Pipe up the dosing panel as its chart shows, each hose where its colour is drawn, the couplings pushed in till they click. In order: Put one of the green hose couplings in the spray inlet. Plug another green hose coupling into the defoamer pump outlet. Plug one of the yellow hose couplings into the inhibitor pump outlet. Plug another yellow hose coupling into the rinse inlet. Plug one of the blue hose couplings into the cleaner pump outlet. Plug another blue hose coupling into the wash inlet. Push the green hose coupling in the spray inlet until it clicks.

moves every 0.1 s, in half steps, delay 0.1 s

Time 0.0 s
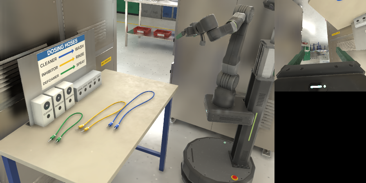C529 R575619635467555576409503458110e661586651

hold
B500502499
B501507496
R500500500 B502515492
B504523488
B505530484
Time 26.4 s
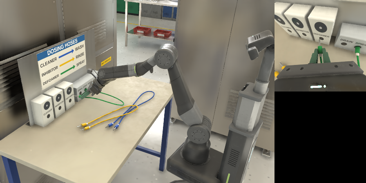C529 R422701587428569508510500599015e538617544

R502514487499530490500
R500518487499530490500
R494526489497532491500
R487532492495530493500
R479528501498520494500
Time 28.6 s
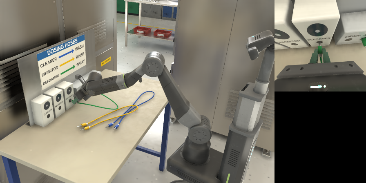C529 R411711588443578526542500591015e522627542

R465498516
R467498516
hold
hold
hold
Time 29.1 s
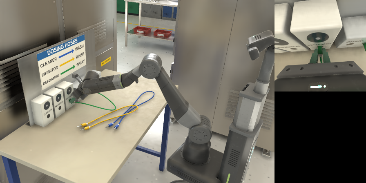C529 R407710589443578526542500591015e519630543

hold
R496498501501500502500
R506498498500500500500
R508500497
hold
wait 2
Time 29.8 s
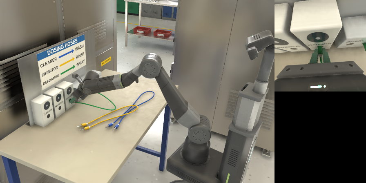C529 R407710589442577526542500591015e520629542

R506498498499500498515
hold
hold
hold
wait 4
R516476492
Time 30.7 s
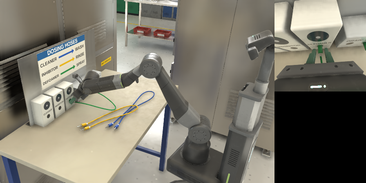C529 R408711589443578526542500591030e520629542

R530452483501496502500
R539436465502480506500
R542438451503464508500
R540450444503456508500
R535468443501454508500
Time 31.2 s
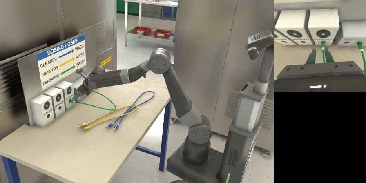C529 R416698580436575516524500597030e535618539

R531484443499452509500
R531490443500452511500
R533494444500452511500
R535500441497450510500
R535510437495446510500
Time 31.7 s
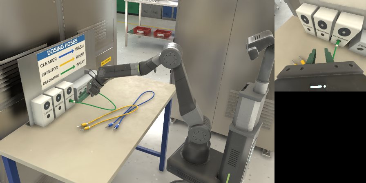C529 R424694566429569490485499599030e544614540

R537520436495444510500
R536530439495446510500
R533536444494450508500
R525532457494462506500
R518524473495476504500
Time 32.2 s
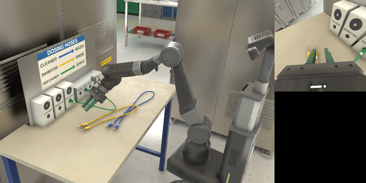C529 R434701549438561451438499578030e542615544

R510514486496488501500
hold
hold
hold
R498520494
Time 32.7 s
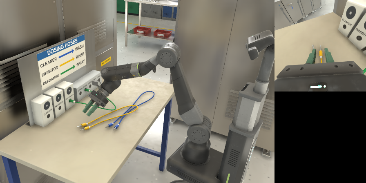C529 R435704546441559445432500573030e541616545

R492542490502502499500
R490554491
R493552492500502500500
R495546493
R498538494
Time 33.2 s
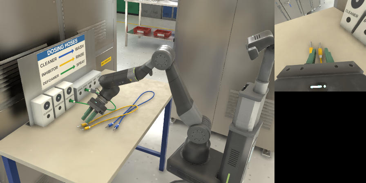C529 R433716544440560446433500574030e535619546

R501520497
hold
R503498501
R502500499500500500470
hold
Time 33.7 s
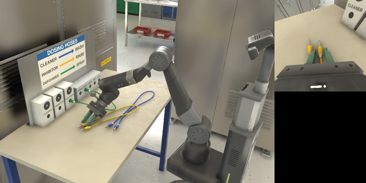C529 R433720544440560446433500574030e532621547

hold
hold
hold
hold
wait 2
R503470501500502500500
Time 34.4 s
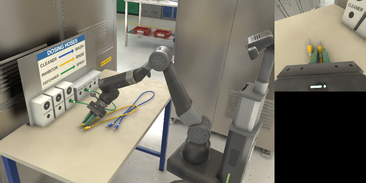C529 R432720544440560446433500574015e531621547

R499440503500506500500
R491416510501520497500
R479410518503536497500
R474420522504546494500
R472438524504548494500
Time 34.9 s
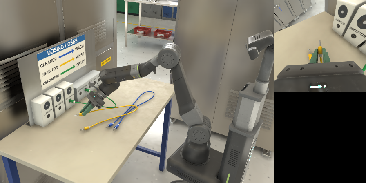C529 R429700547432563463453500588015e543614540

R472458524503548497500
R476472521501546497500
R479484518501542497500
R479496520503538497500
R481506519501534496500
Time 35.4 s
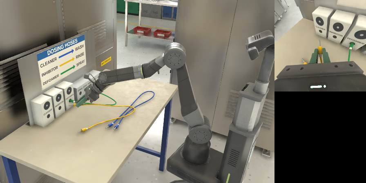C529 R422694553425566493491500600015e545613534

R483514517501532496500
R484518514501532497500
R486520513499530498500
R484526516499530498500
R481532519499532498500
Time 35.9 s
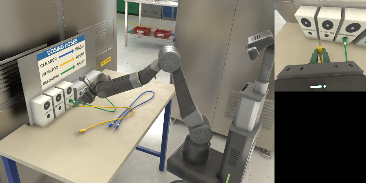C529 R417699557429569514520500598015e538616531

R475540519499534498500
R472546523499532498500
R468540524499522498500
R471526521500510500500
R483510512
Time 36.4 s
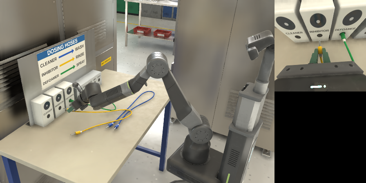C529 R409709562435570529541499591015e526623531

R497500503
hold
hold
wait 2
R495498504
R489498506497502499500
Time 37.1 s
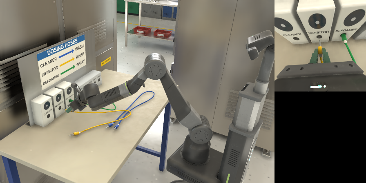C529 R407710563435570530541500591015e524625531

R487498506
R489496506
R489498506
R488498508
R484498510
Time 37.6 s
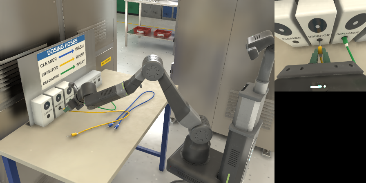C529 R404710565436571529542500591015e521627532

R479498512
R475498513
R472498516
R470496517
R467498516
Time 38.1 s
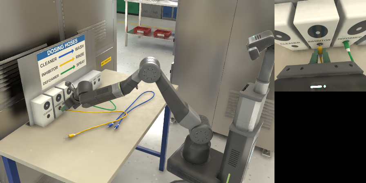C529 R399710566437572529542500591015e517630532

R479498512
hold
hold
R497498503501500502500
R506496498500500500500
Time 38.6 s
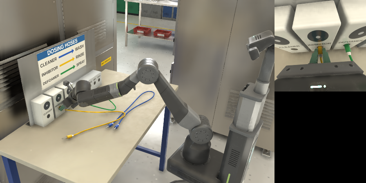C529 R397710568438573529542500591015e516632533

R508498497
hold
hold
R506496498500500500515
hold
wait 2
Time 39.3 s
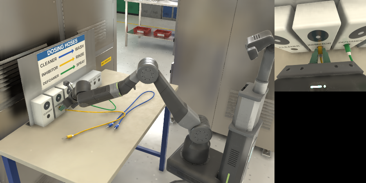C529 R397710568437572529542500591018e516631533

hold
hold
R503500501
hold
hold
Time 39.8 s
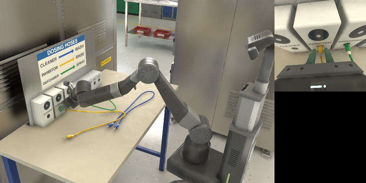C529 R398710567438572529542500591030e516631532

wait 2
R515476495
R526452484500498500500
R534438465501484502500
R535440450501468504500
R533452444500460506500
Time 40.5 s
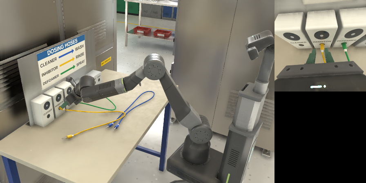C529 R404699560433571522531500595030e527623531

R527468444500458506500
R523480445500458506500
R523486445500458506500
R524490447500458506500
R525494449499458504500
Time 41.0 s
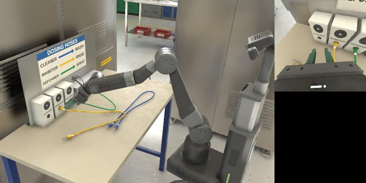C529 R410694547426567497496500600030e535617530

R526500447499458504500
R525506443498456505500
R526512440498454505500
R528518440496452506500
R528528440496452506500
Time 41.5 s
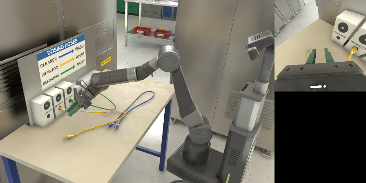C529 R417696529431562463453500588030e538616533

R527534444496454506500
R521530457497464503500
R516522473496476501500
R511512488498488501500
hold
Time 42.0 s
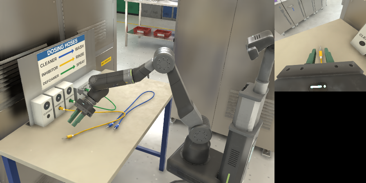C529 R421703520442559444431500572030e534618535

R504500499500498500500
hold
hold
R497520497500502500500
R491542493
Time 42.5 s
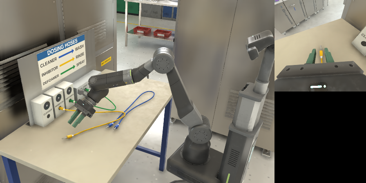C529 R421704519442559443430500571030e533619535

R490554489500502500500
R492554490
R495546493
R499538496
R502520499
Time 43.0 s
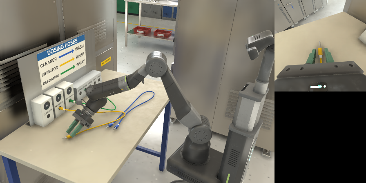C529 R419719517442559444431500572030e525624535

hold
hold
R502498499500500500470
hold
hold
hold
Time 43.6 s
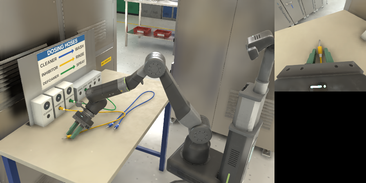C529 R418720517442559444431500572018e524625535

hold
hold
R503470503500502500500
R505438509
R511410526502508499500
R515396550502516499500
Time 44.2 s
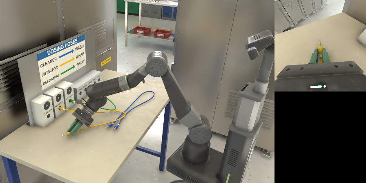C529 R419714518441559445432500573015e527622535

R521398578503524497500
R524416600502530495500
R530442617502534495500
R534464628503540497500
R535482636504542494500
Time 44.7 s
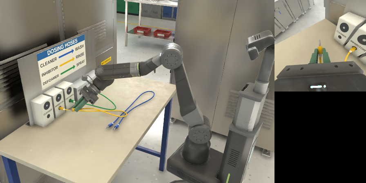C529 R424691540432562461450501587015e544613537

R535494638504542492500
R535500638502542493500
R537502637502542493500
R537502637502542493500
R535502638502542493500
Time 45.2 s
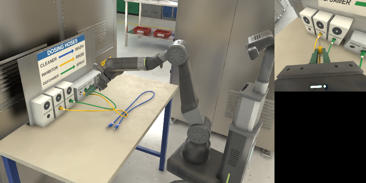C529 R434688581426567493491501600015e551611544

R535508638502542493500
R537518636502542493500
R535536630500540494500
R531556620500538494500
R520576599501530496500
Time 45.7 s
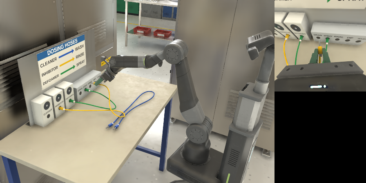C529 R443694618433572520529501596015e546615553

R505582576499522496500
R488564551499512498500
R476538529
R482516510502502499500
R494504502
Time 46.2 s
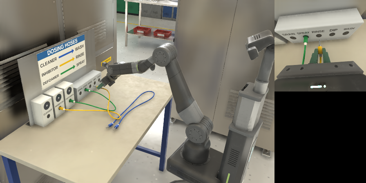C529 R440710634438573528542500591015e536622561

hold
hold
hold
hold
R494498500
R486500503497498499500
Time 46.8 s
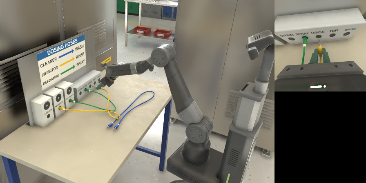C529 R440710634439573529542500591015e536623561

R484500503
R487498505
R489498504
R487498506
R482498508
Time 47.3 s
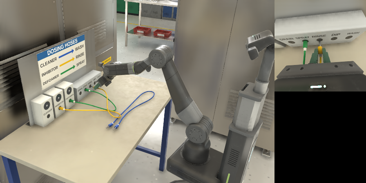C529 R436710635439574528542500591015e533625563

R476498510
R474498511
R469498515
R467498516
R467498516
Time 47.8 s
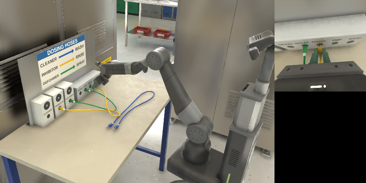C529 R430710638440576527542501591015e529629565

R478498510
hold
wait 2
R494498502501500504500
R505498496501500502500
R507498495500498500500
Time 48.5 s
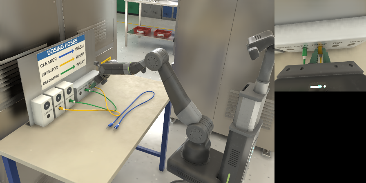C529 R430710638440576527542501591015e528629565

hold
hold
R505498496500500500515
hold
hold
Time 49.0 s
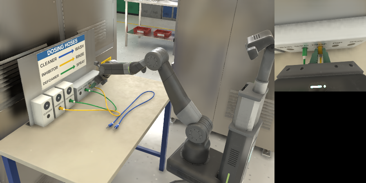C529 R430710638440575527542501591015e528629565

hold
hold
hold
hold
hold
R514476493
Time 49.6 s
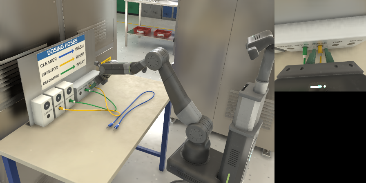C529 R430710637440576526541501591030e529629565

R526452483500498500500
R537430460501486502500
R542426437501474504500
R545436410502458506500
R548456388500446506500
